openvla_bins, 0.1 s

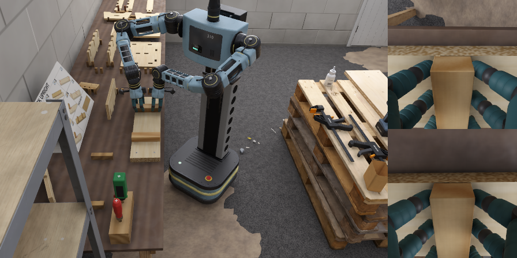R -297 -120 1753, 8 76 65, -7 -65 76, 33, tips 19 -24 130, 19 25 131, -19 25 131, -19 -24 130. L -208 -122 1761, -17 76 63, 7 65 -76, 33, tips 19 25 130, 19 -25 130, -19 -24 130, -19 25 130. Base. Camera 1105, 5 -76 -65

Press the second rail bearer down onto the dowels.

128 128 128 128 127 129 42 128 128 128 128 128 128 128 128 128 128 128 128 128 128 128 127 127 129 42 128 128 128 128 128 128 128 128 128 128 128 128 128 128 128
